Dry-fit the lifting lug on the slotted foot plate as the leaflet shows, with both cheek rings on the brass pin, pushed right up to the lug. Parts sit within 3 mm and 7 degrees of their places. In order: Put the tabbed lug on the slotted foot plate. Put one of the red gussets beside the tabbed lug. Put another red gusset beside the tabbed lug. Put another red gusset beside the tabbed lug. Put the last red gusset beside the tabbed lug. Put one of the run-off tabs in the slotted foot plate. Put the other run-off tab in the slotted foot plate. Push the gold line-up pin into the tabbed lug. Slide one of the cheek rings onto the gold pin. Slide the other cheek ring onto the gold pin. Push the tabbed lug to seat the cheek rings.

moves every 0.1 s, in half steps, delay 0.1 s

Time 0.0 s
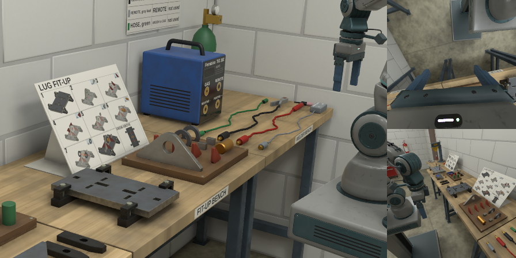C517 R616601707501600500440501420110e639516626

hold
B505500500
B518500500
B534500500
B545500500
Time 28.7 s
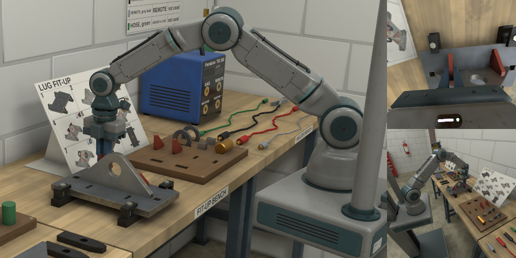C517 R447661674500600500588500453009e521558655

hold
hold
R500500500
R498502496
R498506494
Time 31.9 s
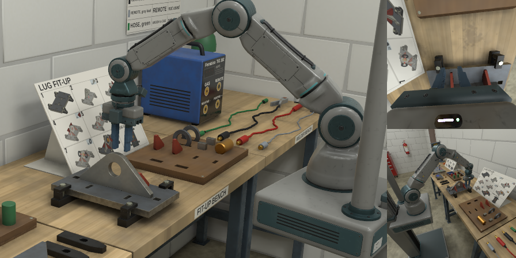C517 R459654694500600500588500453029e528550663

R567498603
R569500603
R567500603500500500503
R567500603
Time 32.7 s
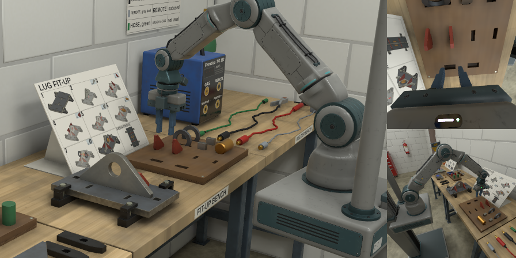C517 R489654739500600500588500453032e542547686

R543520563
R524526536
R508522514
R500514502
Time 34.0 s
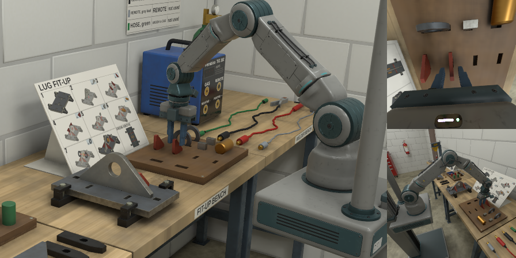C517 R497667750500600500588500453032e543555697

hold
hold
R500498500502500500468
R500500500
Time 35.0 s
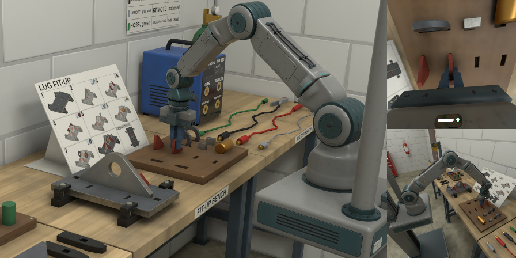C517 R497670750500600500588500453009e542556697

R500452500
R500446500
R500422498500502500500e514466476
R498400490500508500500
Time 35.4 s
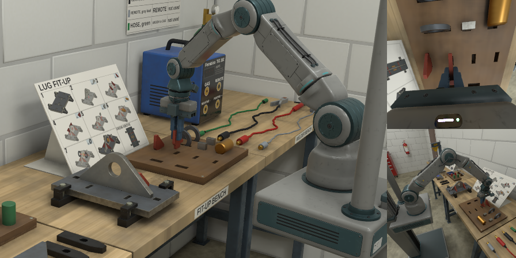C517 R497661750500600500588500453009e544552695

R490408462500530500500
R481434432498556500500
R475466414498570498500
R475488410500576498500
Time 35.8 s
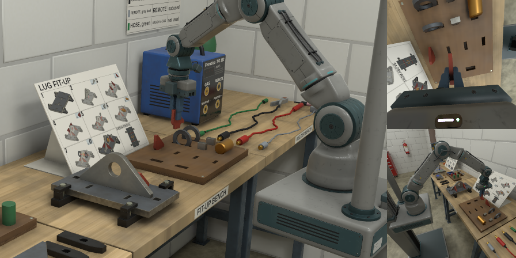C517 R495644745500600501579501439009e547542685

R475498408500578500500
R475500408500578500500
R475498408500576500500e483488432
R475500408498576500500e483492432
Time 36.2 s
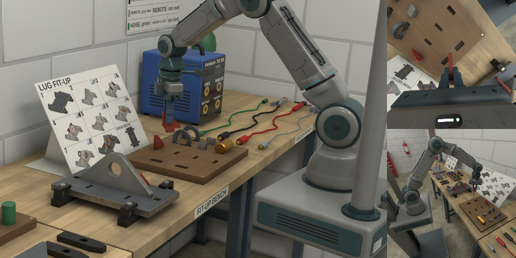C517 R489641723500600501527501404009e544537670

R473500408498578500500
R475498410500578500500
R475498410500576500500
R475500408498578500500
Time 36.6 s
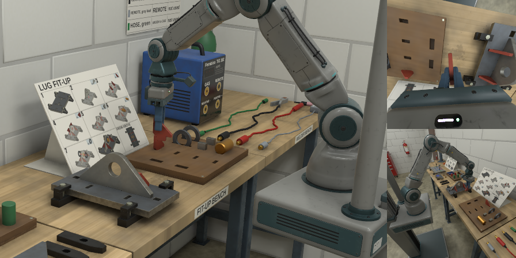C517 R483641705500600500476500403009e542536656

R475500408498578498500
R475500410500576498500
R475498410500578500500e493508430
R475498408500578500500
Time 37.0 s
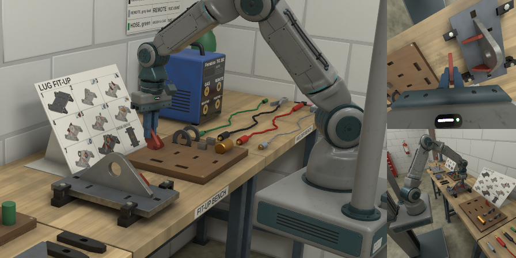C517 R478641686500600500427500432009e540536642

R475500408500576500500
R473500410500576500500
R475500410500578500500
R475506410498578500500
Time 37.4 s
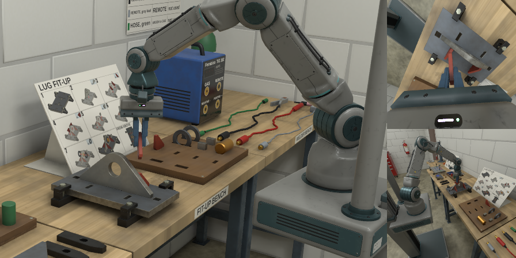C517 R471641663500600500400500490009e539539627

R479530420498570500500
R485558440500560500500e477544444
R494574470500536500500
R500572496500512500500
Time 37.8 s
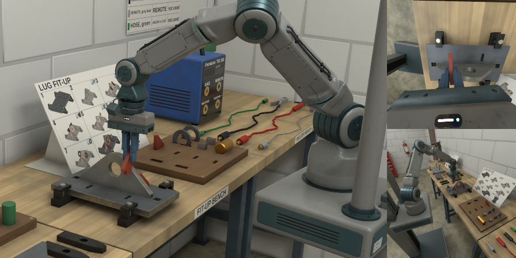C517 R467648646500600500409500542009e537546614

R504554508
R504532508
R502514502
hold
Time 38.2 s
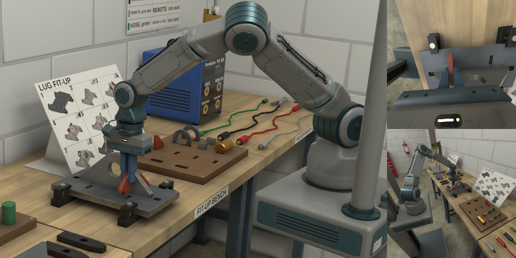C517 R467660646500600500412500547009e532551613

hold
hold
R502498502
R506502504
R506504506502500500500
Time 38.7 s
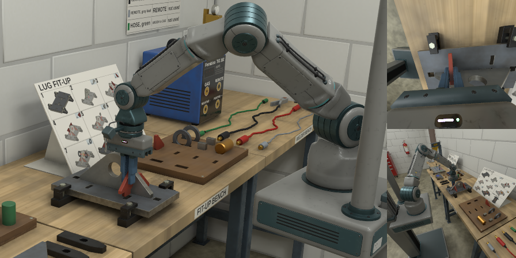C517 R467661646500600500412500547009e532551613

R504506504
R502508502
R500510500
R500510500
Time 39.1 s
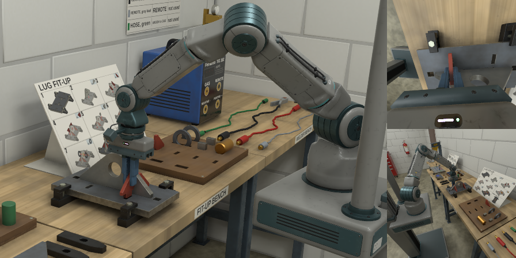C517 R468662647500600501412500547009e531552613

R500510500
R502510500
R502508500
R500508500
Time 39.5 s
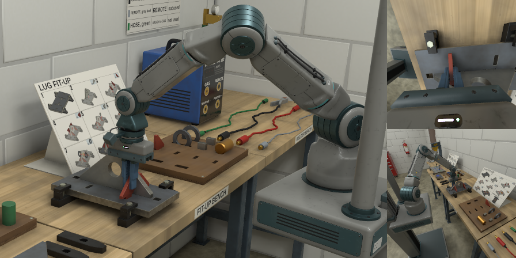C517 R468665647500600501412500547009e530553613

hold
hold
R500500500500502500517
hold
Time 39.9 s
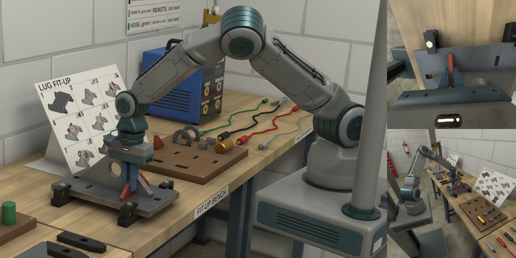C517 R468666647500600501411500547009e530554613

hold
hold
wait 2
R500484500
R502466500
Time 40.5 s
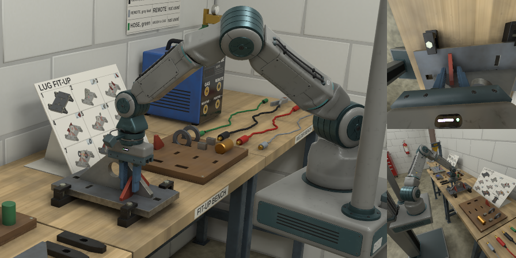C517 R468666647500600501412500547026e530554613

R502440500
R500424502500498500500
R498428506500490500500
R498444514500478500500
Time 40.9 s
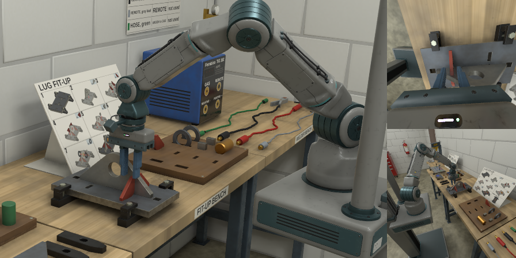C517 R468654647500600501412500547026e535548614

R501462542500458500500e506480530
R505478570500440500500e499484548
R509490588500432500500
R511496592500428500503
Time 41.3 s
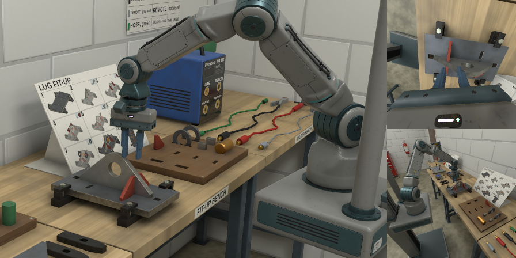C517 R468645656500600501402500519026e537543620

R513500592500426500500
R511500592500426500500
R511500592500426500500
R511500592500426500500
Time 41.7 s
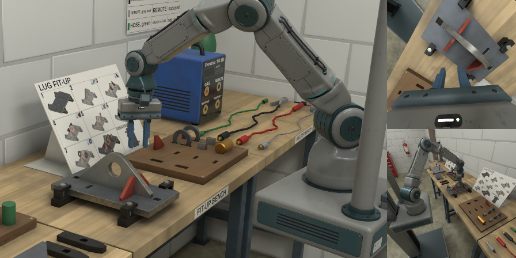C517 R470645673500600500404500471029e536540636

R511498592500428500500
R511498592500428500500
R511500592500426500500e497508562
R511500592500426500503
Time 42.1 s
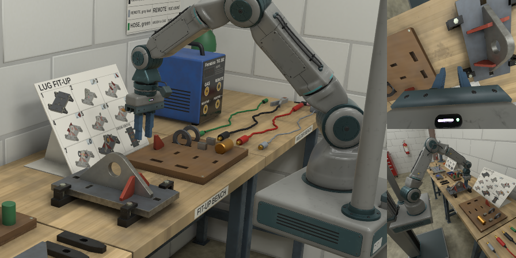C517 R473645696500600500439500421029e535541652

R511500592502426500500
R513500594502426500500
R513500592500426500500
R511500592500428500500
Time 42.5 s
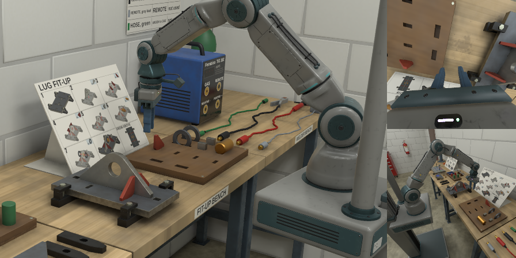C517 R476645716500600500491500400032e535543666

R511498594500428502500
R511500592500426500500
R511500592500426500500
R511504590500428500500
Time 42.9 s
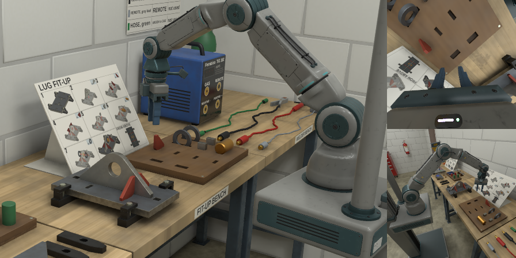C517 R478645736500600500544500410032e537549682

R511516590500430502500
R509534582502436502500e501552558
R507552554502456500500
R502560524500478500500
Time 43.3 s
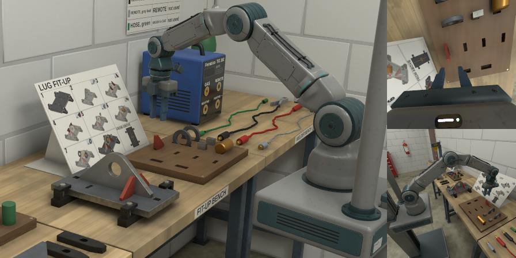C517 R481648756500600500583500444032e539559696

R500548508
R500530502
R500514500
R500504498
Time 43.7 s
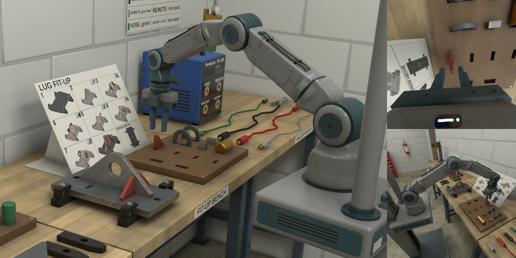C517 R481659759500600500588500453032e538565700

hold
hold
R500516500
R500534500
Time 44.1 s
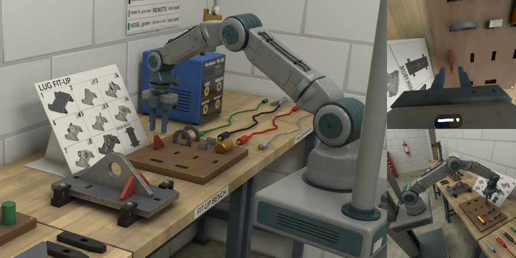C517 R481659759500600500588500453032e537565700

R500544498
R500540500
R500530500
R500520500
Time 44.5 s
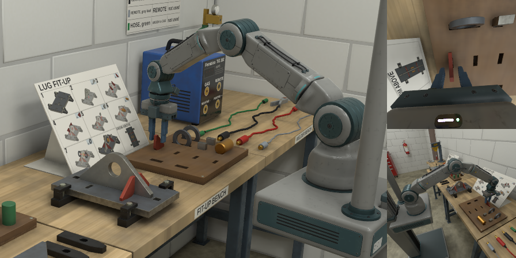C517 R481668759500600500588500453032e536569701

hold
hold
R500500500500500500468
hold
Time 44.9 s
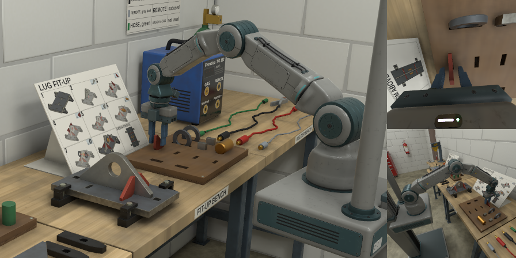C517 R481670758500600500588500453027e536570702

hold
hold
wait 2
R500482500
R500464500
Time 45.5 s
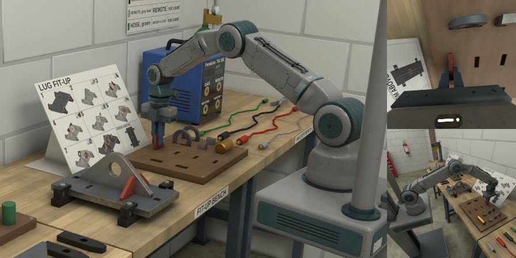C517 R481670758500600500588500453009e536570702

R500452500
R500446500
R500422498
R498400492500506500500
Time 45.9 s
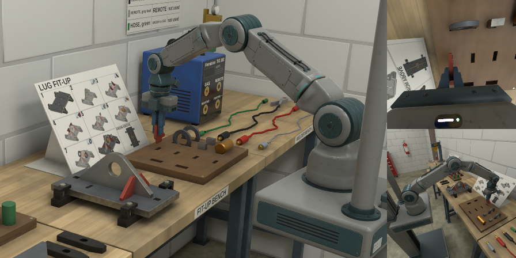C517 R481659758500600500588500453009e537566701

R488406466500530500500
R473432436500556500500e487458440
R465464418500570498500e477466432
R463486414500576498500e475476436
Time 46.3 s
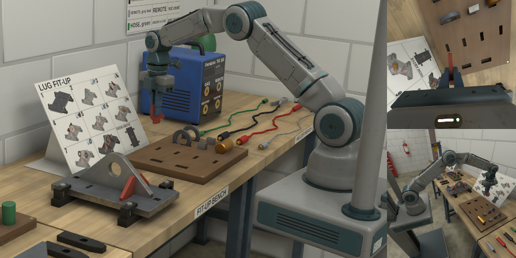C517 R477642749500600500571500429009e538556692

R465498416500578500500e477482438
R465500414500578500500
R465498412500576500500
R465498414500576500500
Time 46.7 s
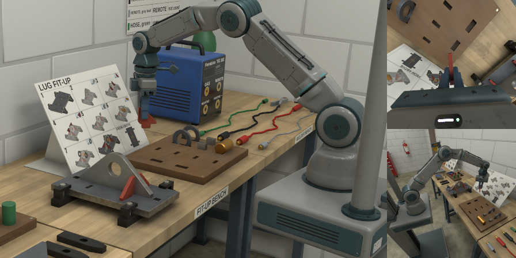C517 R469641730500600500520500402009e533552678

R465498416500578500500
R465500414500578500500
R465500412500576500500
R465498414500576500500
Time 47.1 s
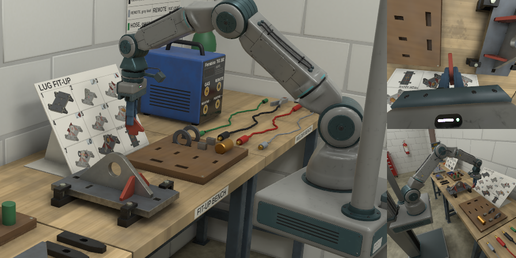C517 R461641712500600501463501407009e529550665

R465498416498578500500e479510434
R465498414498578500500e481514434
R463500414500578500500e483514438
R465500414500578500500
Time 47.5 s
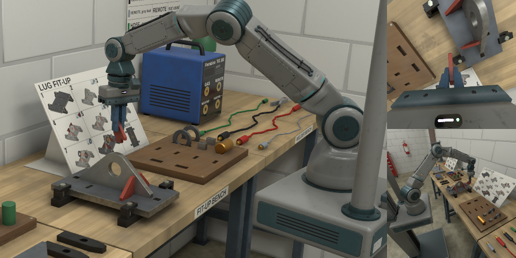C517 R453641693500600500418500443009e525552651

R465498414500576500500
R465498414500576500500
R465500414500578500500
R465506418500576500500
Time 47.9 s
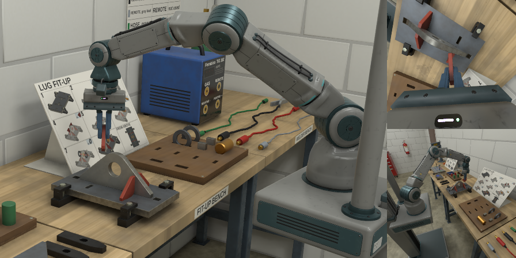C517 R445641674500600500400500498009e522556638

R469532428500570500500
R477560442500560500500
R490574470500536500500
R500572496500514502500
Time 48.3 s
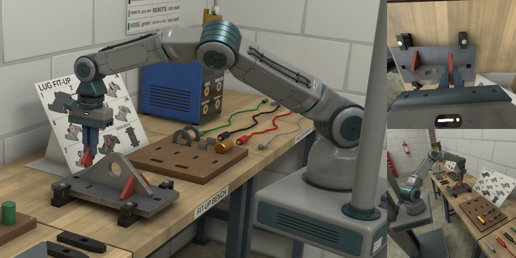C517 R440648661501600501409500541009e518564629

R504552508
R502530506e492518498
R502512502
R502504502
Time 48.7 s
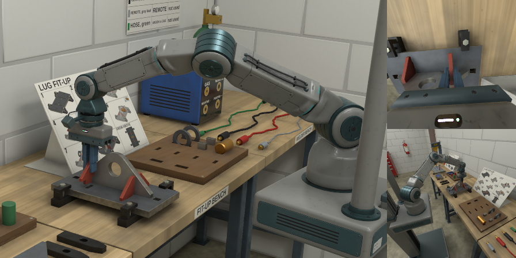C517 R440660661500600500412500547009e516569628

hold
hold
hold
R502502502
R504504506
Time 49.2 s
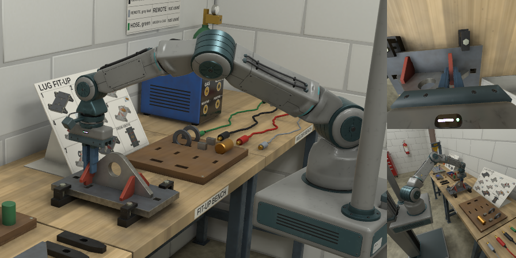C517 R440661661500600501412500547009e516570628

R504508504
R502508502
R500510500
R500510500
